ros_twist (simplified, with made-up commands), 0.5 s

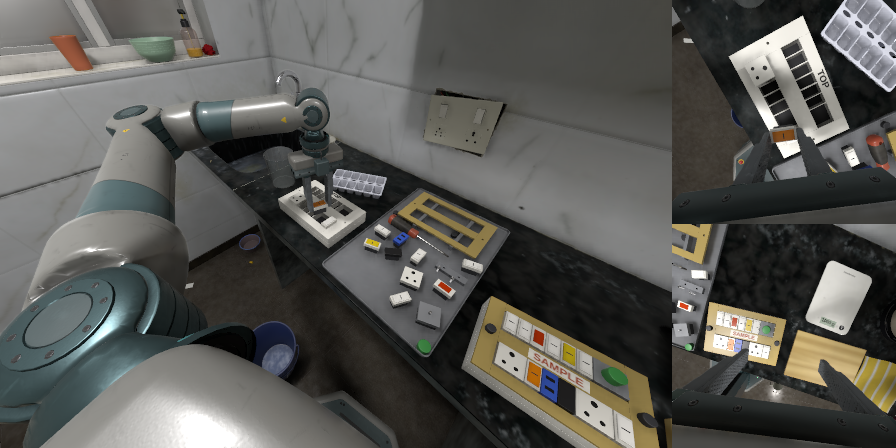R 440 -382 1090, 0 0 -100, 0 -100 0, 128. L 519 363 953, 0 -1 -100, 86 -51 0, 45. Base. Camera 122 45 1377, 59 39 -71, 55 -84 0

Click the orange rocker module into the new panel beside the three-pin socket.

right_twist: {linear: {x: 0.000, y: 0.001, z: 0.000}, angular: {x: 0.00, y: 0.00, z: 0.00}}
right_gripper: {position: 0.128}
left_twist: {linear: {x: 0.045, y: 0.129, z: -0.029}, angular: {x: 0.00, y: 0.00, z: 0.48}}
left_gripper: {position: 0.036}
cmd_vel: {linear: {x: 0.000, y: 0.000}, angular: {z: 0.000}}
